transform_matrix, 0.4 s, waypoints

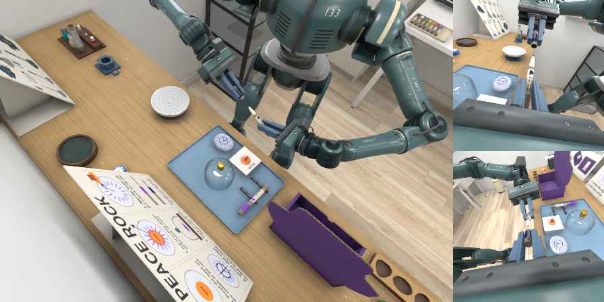R 394 -91 164, 20 84 -51, 97 -23 0, 14. L 421 18 107, -21 -94 -28, -97 24 -7, 12. Base. Camera 925 64 743, -50 -14 -86, -43 90 10
right matrix: 0.115 0.973 0.198 0.394 0.496 -0.229 0.838 -0.091 0.861 0.001 -0.509 0.164; gripper: 0.014
left matrix: -0.133 -0.968 -0.213 0.421 -0.255 0.241 -0.936 0.018 0.958 -0.070 -0.279 0.107; gripper: 0.012
base: 0.000 0.000 0.000

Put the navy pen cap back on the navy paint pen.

right matrix: 0.116 0.973 0.199 0.398 0.495 -0.231 0.838 -0.074 0.861 0.001 -0.508 0.153; gripper: 0.000
left matrix: -0.070 -0.973 -0.222 0.417 -0.251 0.232 -0.940 0.006 0.965 -0.010 -0.261 0.112; gripper: 0.000
